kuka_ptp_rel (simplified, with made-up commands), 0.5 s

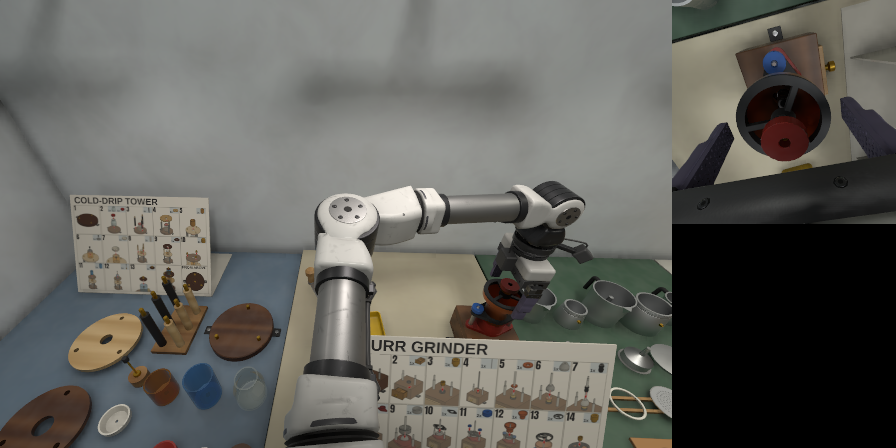R joints -8 100 92 88 81 89 9, 696 -336 982, 1 0 -100, -100 -2 -1, 104. Torso joints 669. Base. Camera 257 6 1475, 80 5 -60, 6 -100 0

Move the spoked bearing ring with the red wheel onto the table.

GRIP(75.0)
